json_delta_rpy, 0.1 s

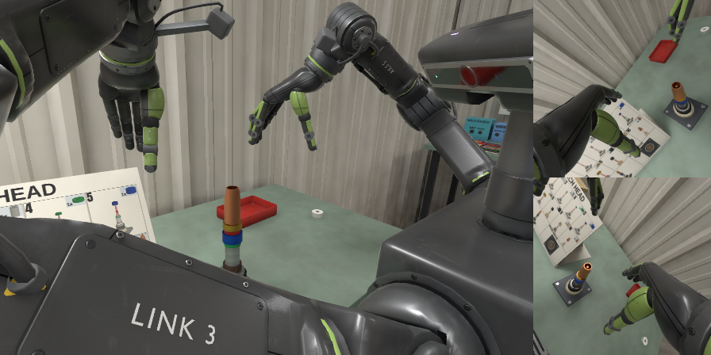R 394 1 311, 0 0 -100, 88 47 0, 96, tips 15 -12 123, 21 106 124, 4 106 125, -13 107 122, -28 104 102. L 411 248 317, 2 0 -100, -94 33 -2, 96, tips 15 12 123, 21 -106 124, 4 -106 125, -13 -107 122, -28 -104 102. Base. Camera -41 411 429, 72 -62 -30, -64 -76 3

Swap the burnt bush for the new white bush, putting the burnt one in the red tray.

{"base": {"forward": 2.6, "left": 19.2, "turn_left": 0.9}}
